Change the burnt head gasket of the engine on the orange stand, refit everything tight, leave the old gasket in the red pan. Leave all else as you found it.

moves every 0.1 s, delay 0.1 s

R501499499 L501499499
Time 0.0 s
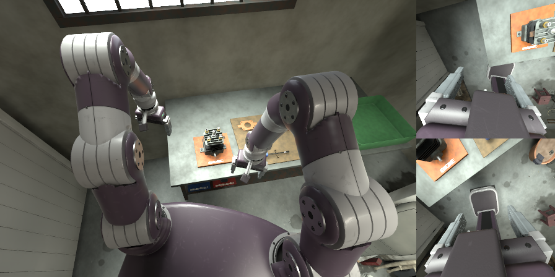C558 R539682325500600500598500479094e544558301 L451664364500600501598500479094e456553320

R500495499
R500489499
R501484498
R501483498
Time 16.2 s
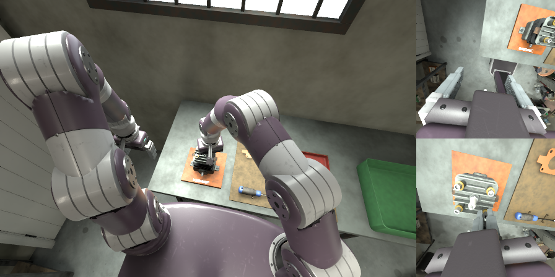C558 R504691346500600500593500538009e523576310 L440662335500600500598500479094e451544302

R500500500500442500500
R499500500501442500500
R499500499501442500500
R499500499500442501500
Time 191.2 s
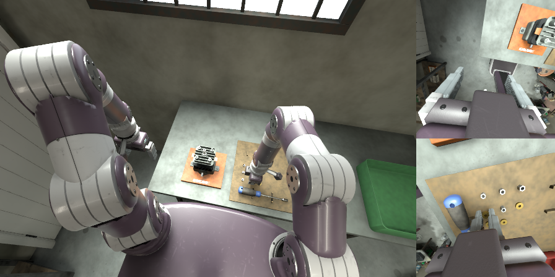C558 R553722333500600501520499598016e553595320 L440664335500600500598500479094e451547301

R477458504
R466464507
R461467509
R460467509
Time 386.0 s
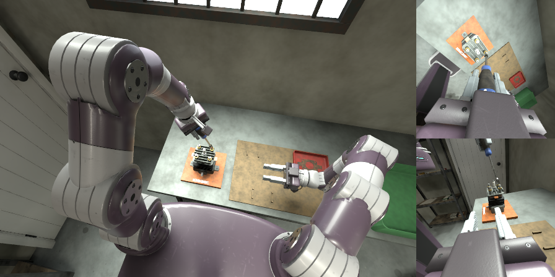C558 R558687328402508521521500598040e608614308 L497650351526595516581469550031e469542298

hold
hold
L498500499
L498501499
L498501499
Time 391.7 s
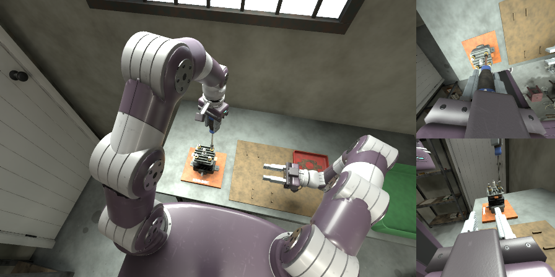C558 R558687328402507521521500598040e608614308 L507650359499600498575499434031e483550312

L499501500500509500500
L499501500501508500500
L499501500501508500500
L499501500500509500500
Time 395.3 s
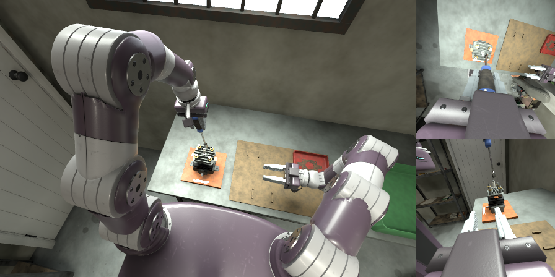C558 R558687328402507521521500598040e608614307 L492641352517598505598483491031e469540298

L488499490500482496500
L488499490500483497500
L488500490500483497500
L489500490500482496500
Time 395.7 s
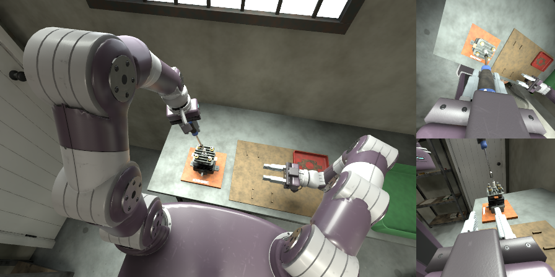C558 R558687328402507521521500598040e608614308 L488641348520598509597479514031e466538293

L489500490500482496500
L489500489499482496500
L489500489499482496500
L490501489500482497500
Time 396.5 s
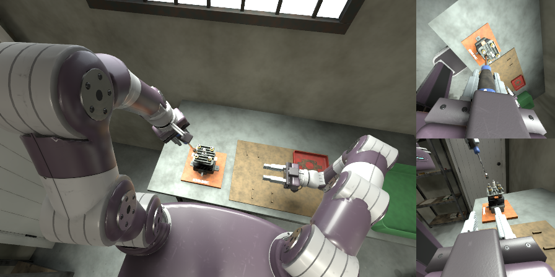C558 R558687328402508521521500598040e608614308 L480645341523595520575469558031e463537285

L498516498
L499509499
L499502498500500500500
hold
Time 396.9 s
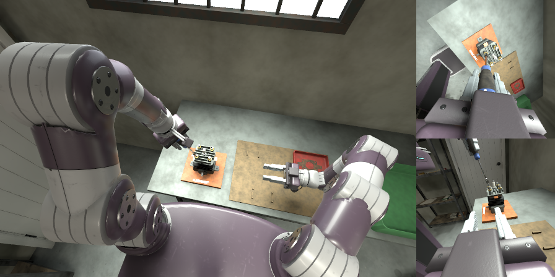C558 R558687328402508521521500598040e608614307 L480650340523595520574470560031e463539288

hold
L500500499500500499500
L500501499
L499502499501500499500
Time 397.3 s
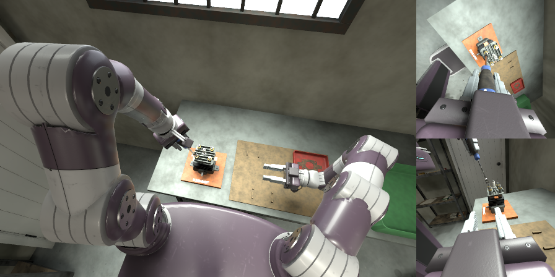C558 R558687328402508521521500598040e608614308 L480650340524595520574469560031e463539288

L499502499
L500501499
L502499500
L503499501
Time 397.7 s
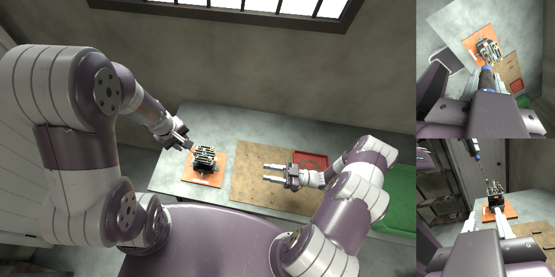C558 R558687328402508521521500598040e608614308 L481651341524595521574469560031e463539289

L503499500
L501500501
L500500504499500499500
L504498506497497500500
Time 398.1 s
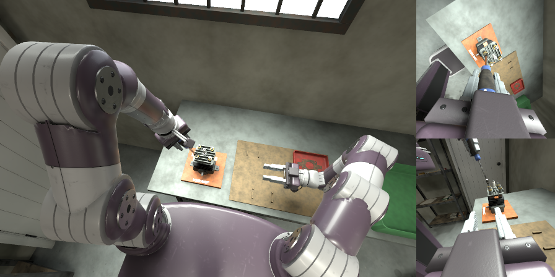C558 R558687328402508521521500598040e608615308 L481651342523595520574470560031e464539291

L509498506494493503500
L511498508493491504500
L510497509493492504500
L508498508494497503500
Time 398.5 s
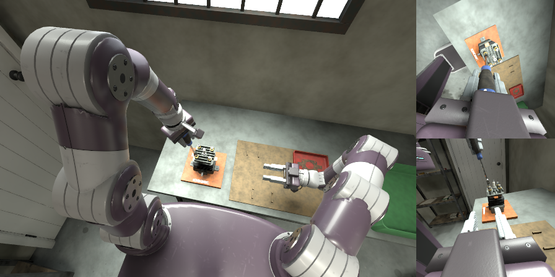C558 R558687328402508521521500598040e608614308 L484650345514598511568482571031e467539296

L507500506497502503500
L505501503499509502500
L503501502500514501500
L502501502500516501500
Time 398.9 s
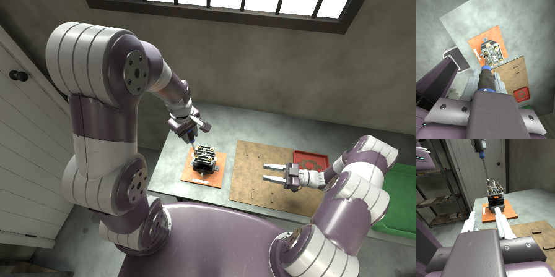C558 R558687328402508521521500598040e608614308 L487650347509599506577489563031e470540300

L503499502499515501500
L504499503498508502500
L505499503497500502500
L504500503497496502500
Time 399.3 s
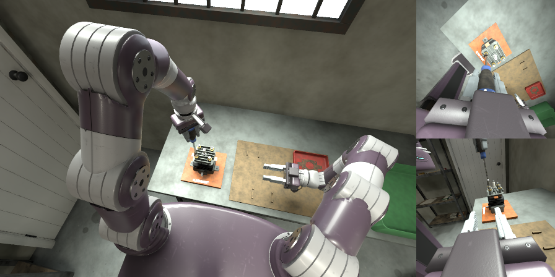C558 R558687328402508521521500598040e608614307 L488650348504600501584496554031e472541302

L503501503497496502500
L502500501498497501500
hold
L499499499
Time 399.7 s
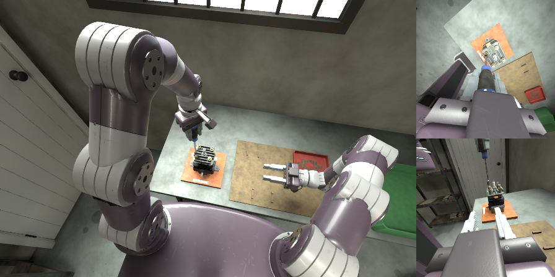C558 R558687328402508521521500598040e608614307 L489650349501600499582500558031e473543304

hold
L499499499500501499500
L499500499500508499500
L500500499500515499500
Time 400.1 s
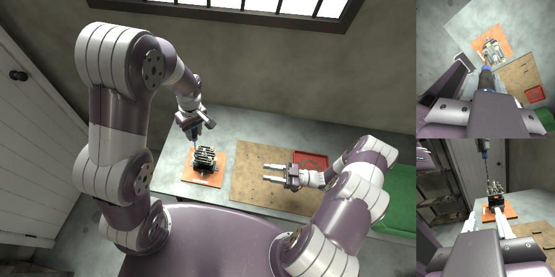C558 R558687328402508521521500598040e608614307 L489651349502600499584499554031e473543305

L500500499500518499500
L499500499500519499500
L499500499500519499500
L499500499500518499500
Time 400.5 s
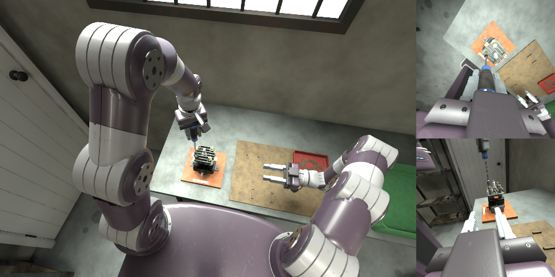C558 R558687328402508521521500598040e608614308 L489651349501600498596499529031e473543305

L499500499500519499500
L499500499500519499500
L499500499499519499500
L499500499499519499500
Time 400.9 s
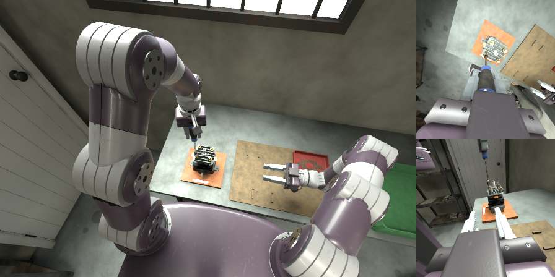C558 R558687328402507521521500598040e608614308 L489651349501600498600499502031e473543305

L499500499499519499500
L499500498500520499500
L499500498500520499500
L499500499499519499500
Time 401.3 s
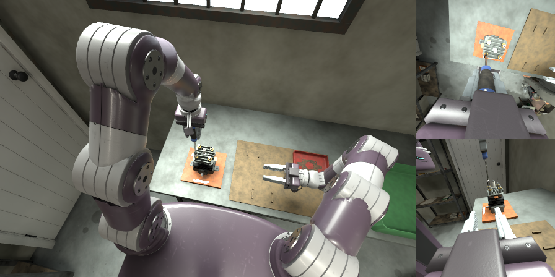C558 R558687328402507521521500598040e608614308 L489651349501600499597499475031e473543305

L499500499499515500500
L499500499499510500500
L498500499499508499500
L498500499499508499500
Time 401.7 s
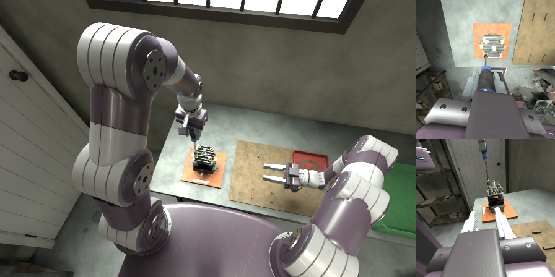C558 R558687328402507521521500598040e608614308 L489651350500600499591499459031e473543305

L498500499499508500500
L499500499499508500500
L499500499499508500500
L499500499499509500500
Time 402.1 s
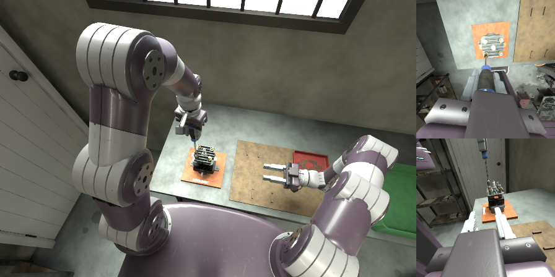C558 R558687328402508521521500598040e608614308 L489651350501600499588499452031e473543305

L499500499499509500500
L499500500499508500500
L499500500499508500500
L499500499499509500500
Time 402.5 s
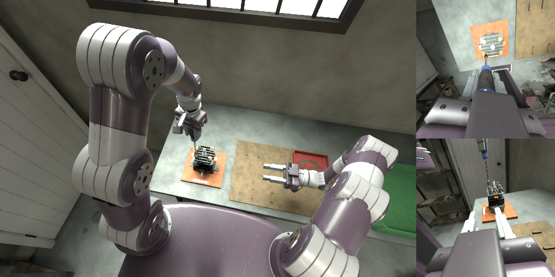C558 R558687328402508521521500598040e608614308 L489651350501600499583499445031e473543305

L499500499499509501500
L499500499499509501500
L499500500499509500500
L499500500499508500500
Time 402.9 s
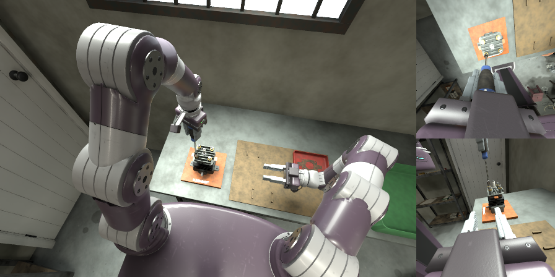C558 R558687328402507521521500598040e608614308 L489651350500600499577499437031e473543305

L499500499499508501500
L499500499499509501500
L499500499499509501500
L499500499499509501500
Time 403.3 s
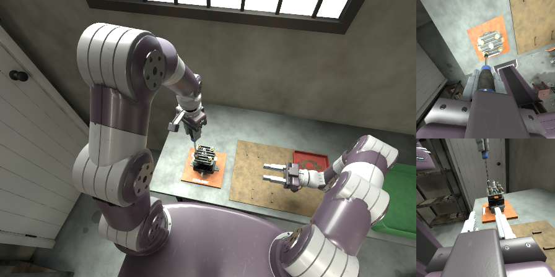C558 R558687328402507521521500598040e608614308 L489651350500600499572499430031e473543305

L499500500499509500500
L499500500499509500500
L499499499500499500500
hold
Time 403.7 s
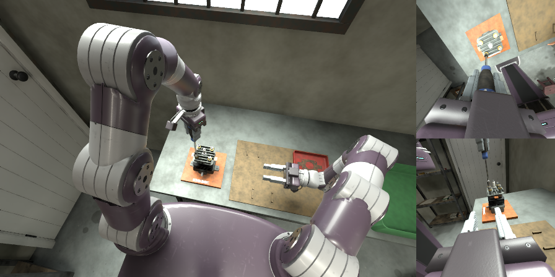C558 R558687328402508521521500598040e608614308 L489651350500600498568499427031e473543305

hold
hold
hold
L499493499
L499488499
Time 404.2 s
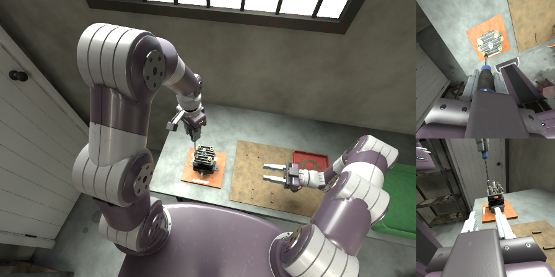C558 R558687328402508521521500598040e608614307 L489650350500600498569499428031e473543304

L499486499
L499486499
L500482499500497500500
L504478497500494500500
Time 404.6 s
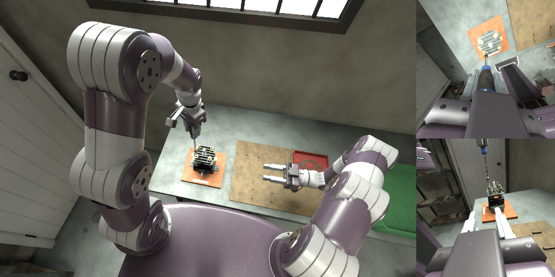C558 R558687328402507521521500598040e608614307 L489644350500600498570499428031e472540301

L521483491500491500500
L539491486501488500500
L549496483501487499500
L552500482500488499500
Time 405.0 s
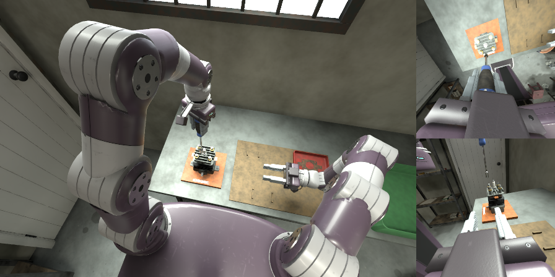C558 R558687328402508521521500598040e608614308 L500639346499600500580500440031e477539296

L550508482500488499500
L548517483500487498500
L544526484500486498500
L540532485500487498500
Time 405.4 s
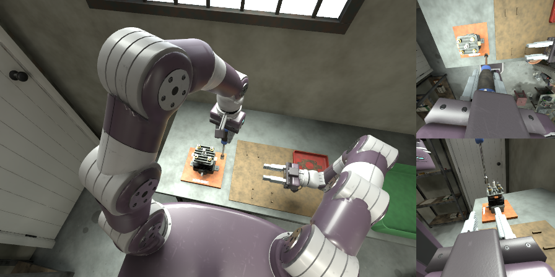C558 R558687328402508521521500598040e608614308 L522644338500600500590500456031e488544298

L538535486501488498500
L537537486501488499500
L533540487500489499500
L526541490500491499500
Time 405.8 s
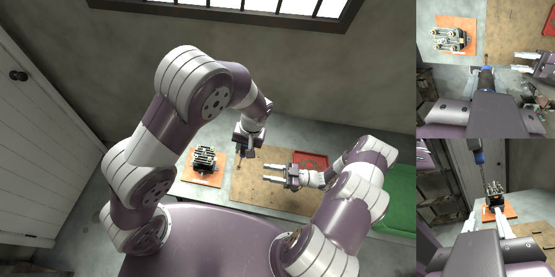C558 R558687328402508521521500598040e608614308 L538659333500600500596500473031e502554302

L514536494
L503528497
L498516498
L498505498500499499500
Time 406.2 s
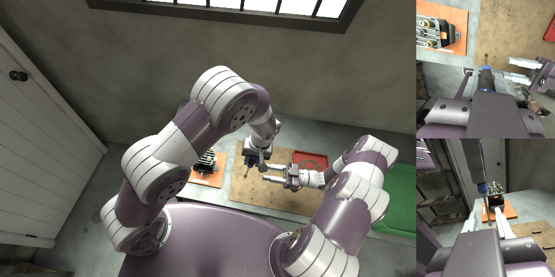C558 R558687328402508521521500598040e607614308 L544673331501600500598499479031e508561305

hold
hold
R490500501
R479501504 L498499500
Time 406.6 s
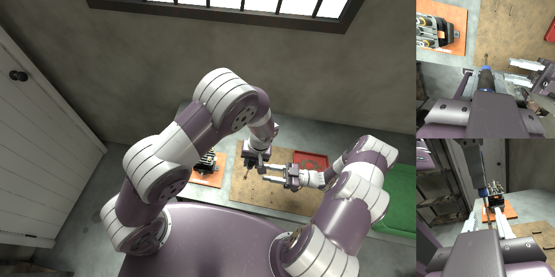C558 R557687328402507521521500598040e607614308 L544674331501600500598499480031e509562305

R469502506
R464502506
R469502504
R479501503
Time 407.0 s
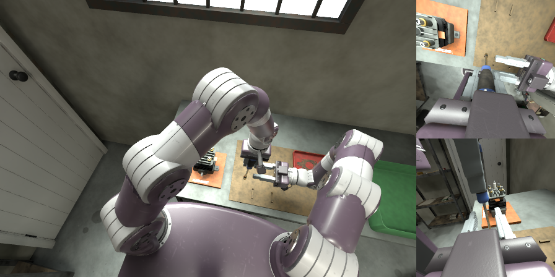C558 R545689331402507520520500598040e598615315 L544674331501600500598499479031e509562305

R489500501
hold
hold
hold
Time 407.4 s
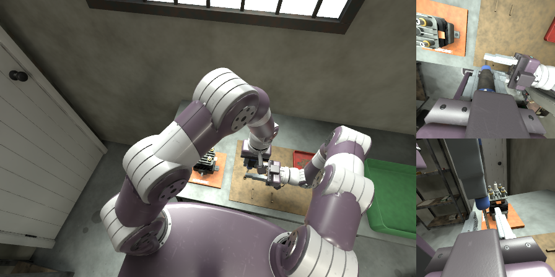C558 R541689332402507520521500598040e596615316 L544674331501600500598499479031e509562305

R499499499500500500460
hold
hold
hold
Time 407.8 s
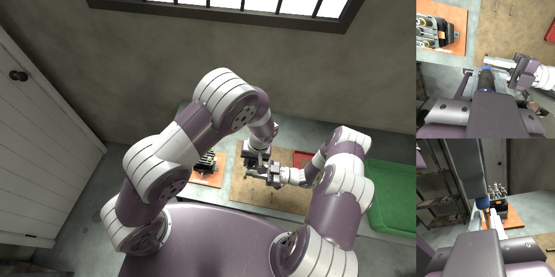C558 R541689331402507521521500598007e596615316 L544674331501600500598499479031e509562305

hold
L499499499501500500500
hold
hold
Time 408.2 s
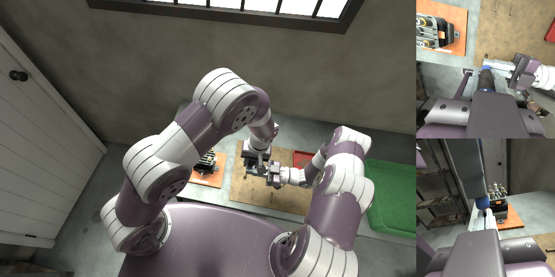C558 R541689331402507521521499598006e596615316 L544674330501600500598499479031e509562305

L499499499500500500529
hold
hold
hold
